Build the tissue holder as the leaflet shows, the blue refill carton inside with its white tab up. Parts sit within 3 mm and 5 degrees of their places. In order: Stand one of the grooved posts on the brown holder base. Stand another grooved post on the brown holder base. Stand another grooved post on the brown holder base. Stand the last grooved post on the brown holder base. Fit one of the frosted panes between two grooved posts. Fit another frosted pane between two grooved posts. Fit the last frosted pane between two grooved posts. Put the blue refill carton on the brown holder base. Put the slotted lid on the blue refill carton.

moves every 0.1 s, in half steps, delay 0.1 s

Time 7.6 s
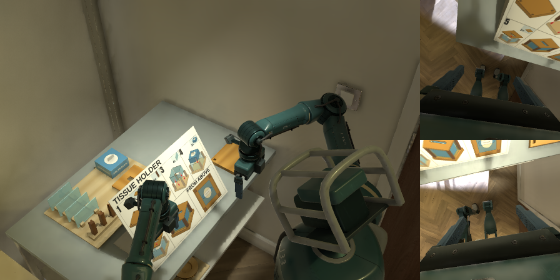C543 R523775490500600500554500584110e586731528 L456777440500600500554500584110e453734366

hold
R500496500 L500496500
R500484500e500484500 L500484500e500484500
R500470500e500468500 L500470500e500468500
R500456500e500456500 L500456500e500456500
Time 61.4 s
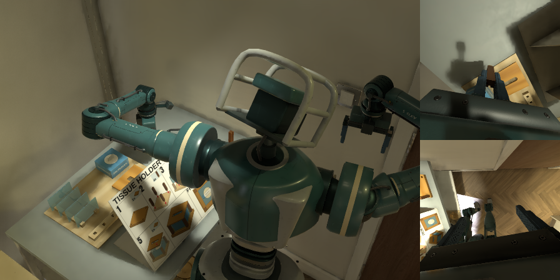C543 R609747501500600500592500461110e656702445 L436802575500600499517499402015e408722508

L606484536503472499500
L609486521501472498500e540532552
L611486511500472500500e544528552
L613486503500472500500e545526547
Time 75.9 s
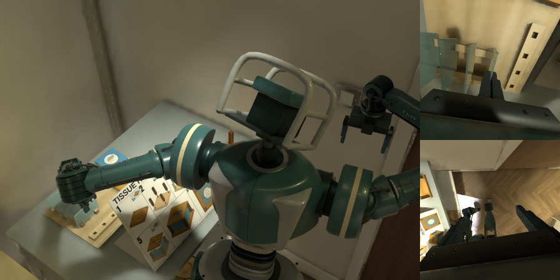C543 R609747501500600500592500461110e656704445 L379823504500600500583500444002e404724448

L504452505
L509450512500504500500
L525458534500508500500
L540472556498512499500
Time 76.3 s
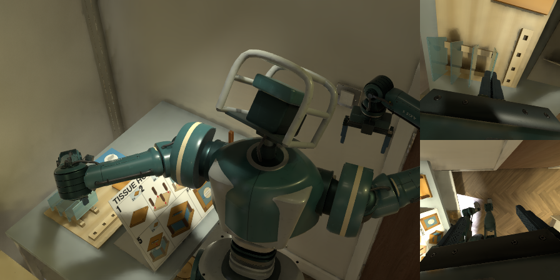C543 R609747501500600500592500461110e656703445 L380813506500600500582500442002e405719447

L551478576498516499500
L558478585500520500500e486502550
L564476588500524500500e487510557
L563476589500526500500
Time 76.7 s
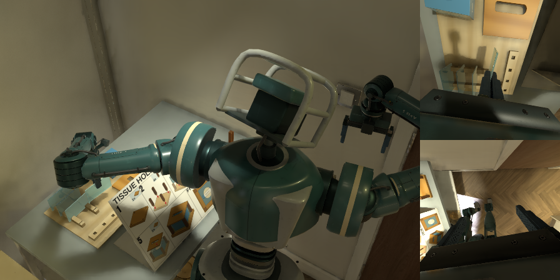C543 R609746501500600500592500461110e656702445 L391808522500600500574500432002e402717456

L563478589500528500500
L564478588501530498500
L566476587501532498500
L568476583502532501500e502514572
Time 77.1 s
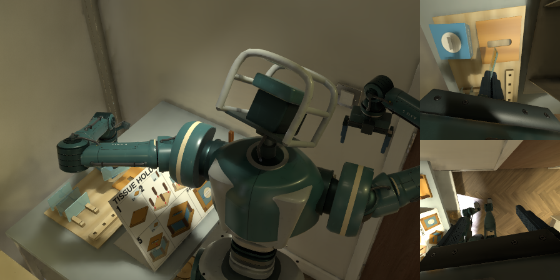C543 R609747501500600500592500461110e656702445 L404803541500600500557500418002e400718470

L574476577502532501500
L579474571501534498500
L584474563501536498500
L590474556500536500500
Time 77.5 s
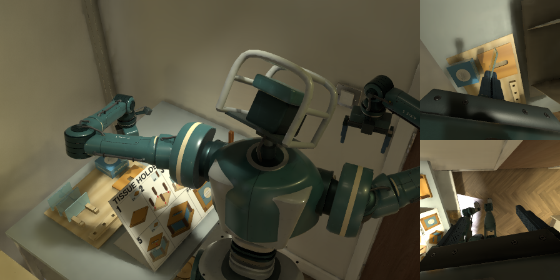C543 R609747501500600500592500461110e656703445 L420797557500600500536500407002e401720486

L596474546500536500500
L601474537500536500500
L603474525500536500500
L605474517501536498500
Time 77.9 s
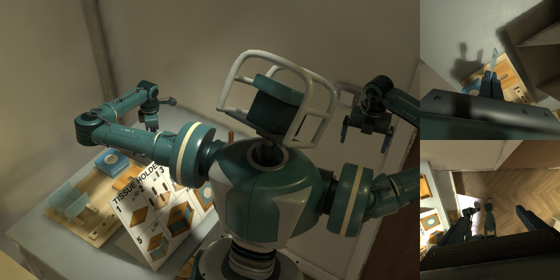C543 R609747501500600500592500461110e656703445 L441792567500600500510500400002e405722500

L608474507501534498500
L607476500500534500500
L608476495500534500500
L607478493498532499500e540496561
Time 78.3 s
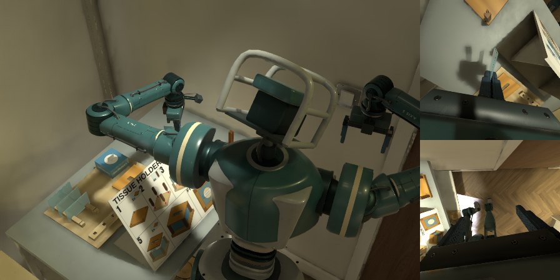C543 R609747501500600500592499461110e656703445 L463786568500600501484501401002e410723513

L606478490498532499500e546492562
L607478493501530498500e552492563
L605480492501528498500e559496562
L603486491500526500500e565496561
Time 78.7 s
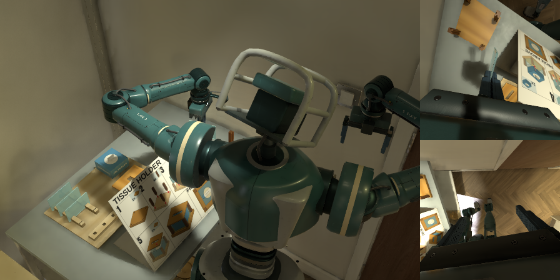C543 R609747501500600500592499461110e656702445 L486782567500600501462501407002e420722526

L589510492498522499500
L571536496498520499500
L543562496501518498500
L523576496501516498500
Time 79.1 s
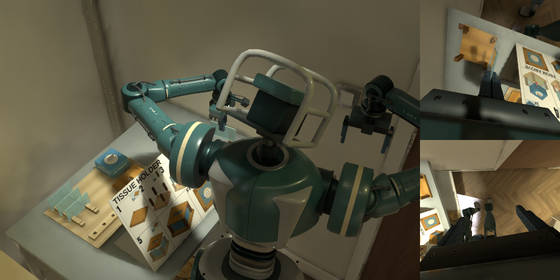C543 R609747501500600500592500461110e656702445 L504785566500600500447500415002e433723537

L507574499501512498500
L503562499500510500500
L500542500
L500526500
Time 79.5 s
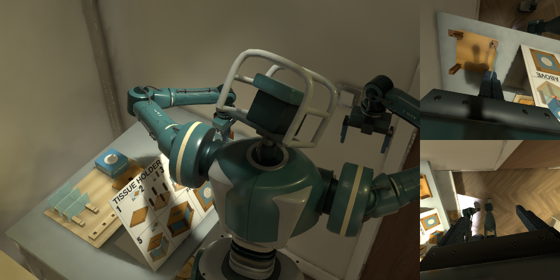C543 R609747501500600500592500461110e656702445 L505800565500600500440500420002e437728539

L500512500
hold
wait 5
L498504499
L496510498
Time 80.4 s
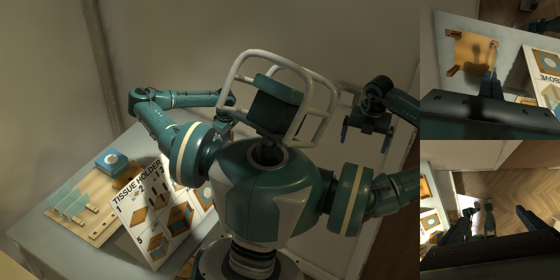C543 R609747501500600500592500461110e656702445 L505802566501600500440500420002e437730539

L498510499
L502508501
hold
hold
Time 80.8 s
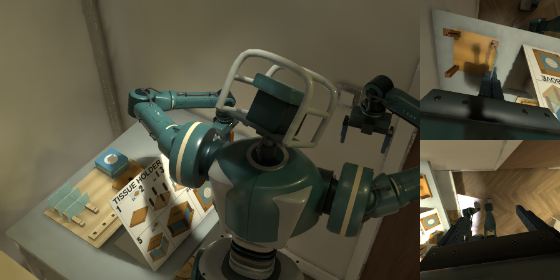C543 R609747501500600500592500461110e656702445 L505804565501600500440500420002e437731539

hold
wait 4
L500504500
L500508500
L500510500
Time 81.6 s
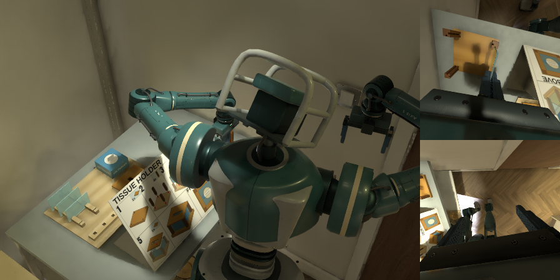C543 R609747501500600500592500461110e656702445 L505805565500600500440500420002e437731539

L500508500
hold
hold
hold
L500512500
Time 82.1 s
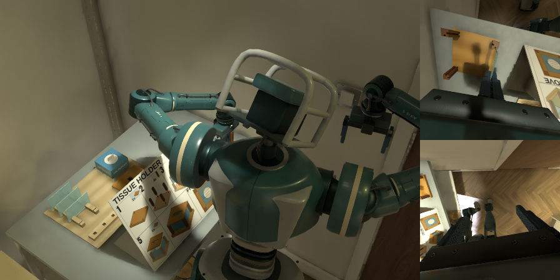C543 R609747501500600500592500461110e656702445 L505806566501600500440500420002e438731539

L500526500e505502503
L498538499
L500542500
L500544500
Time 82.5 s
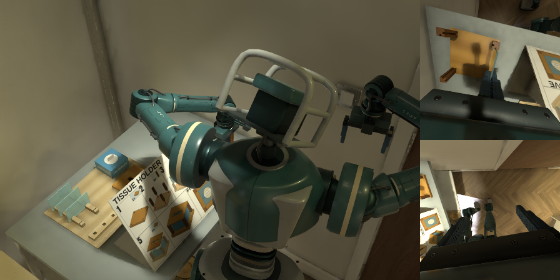C543 R609747501500600500592500461110e656702445 L505811566500600500440500420002e439732540

L500540500
L500532500
L500522500
L500516500
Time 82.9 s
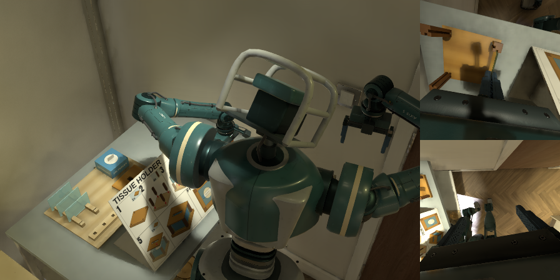C543 R609747501500600500592500461110e656702445 L505819566500600500440500420002e440736540

L500512500
L500508500
hold
hold
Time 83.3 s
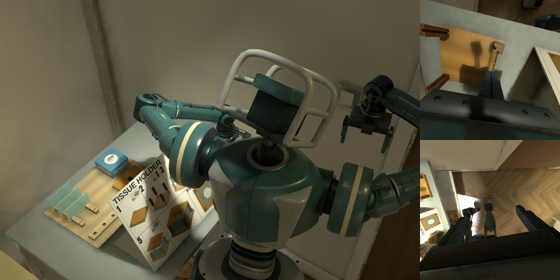C543 R609747501500600500592500461110e656702445 L505821566500600500440500420002e441737540

L500504500498500499522
hold
hold
hold
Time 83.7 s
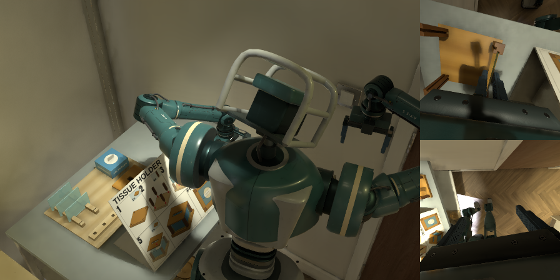C543 R609747501500600500592500461110e656702445 L505822566500600500440500420017e441737540

hold
hold
L500490500
L500474500
L500448500
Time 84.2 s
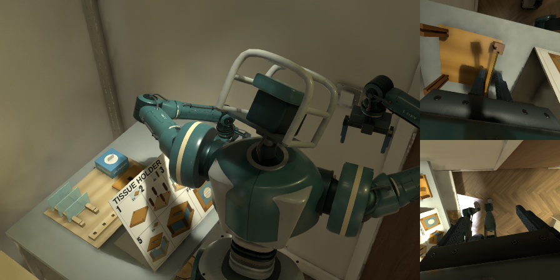C543 R609747501500600500592500461110e656702445 L505821566500600499440500420024e441737540

L500422500500496500500
L500404500500490500500
L500394500500486500500e486458497
L496392503500482500500e482454495
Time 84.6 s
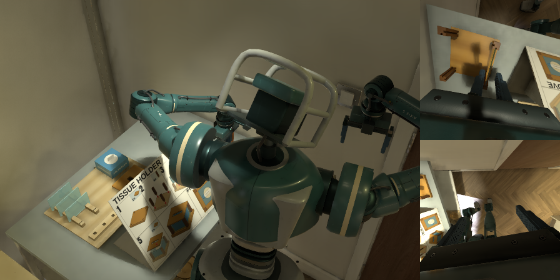C543 R609747501500600500592500461110e656702445 L505806565501600500443500418024e437732539

L492394502500480500500
L476408503499480502500
L451430505499480502500
L425464511500478500500
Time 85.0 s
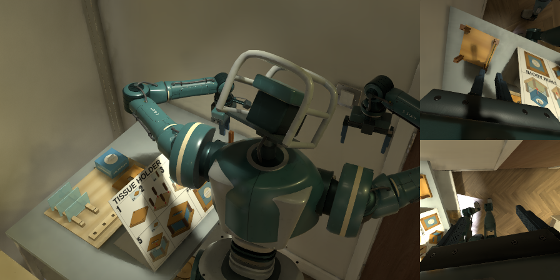C543 R609747501500600500592500461110e656703445 L503784566501600500455501411024e433723537

L405494514500476500500
L394512514499474502500
L389518514499472502500
L389520514500470500500
